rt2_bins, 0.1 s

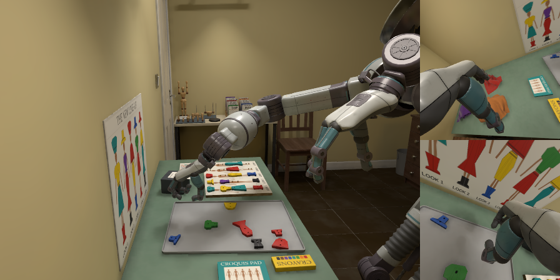R 871 -87 91, 2 -1 -100, 97 -23 2, 23, tips 25 28 133, 25 88 135, 9 54 93. L 498 416 403, 2 1 -100, -94 -35 -3, 119, tips 22 14 152, 30 -130 154, 6 -130 154. Base. Camera 783 1053 645, -1 -96 -26, -100 1 -2

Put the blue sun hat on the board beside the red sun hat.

0 133 146 126 128 128 126 206 128 128 128 128 128 128 128 128 128 128 128 128 128 128 128 0 128 128 128 128 128 128 128 128 128 128 128 128
